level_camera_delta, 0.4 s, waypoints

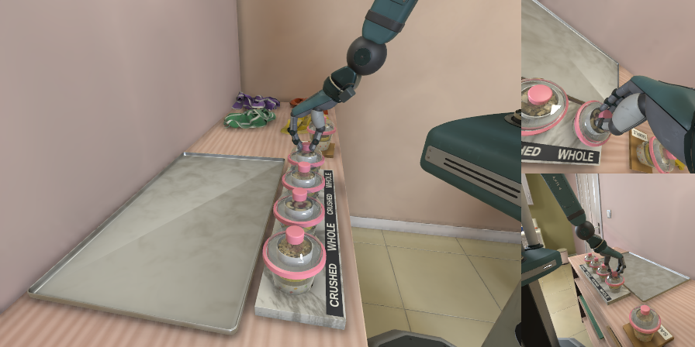R 106 257 646, 0 100 0, -86 0 51, 17, tips 16 29 124, 21 58 125, 3 64 125. Base. Camera 375, -1 46 89, 100 2 0

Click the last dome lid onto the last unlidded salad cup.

R501503499500500500503t500498500i500502500m500502500 B500500500
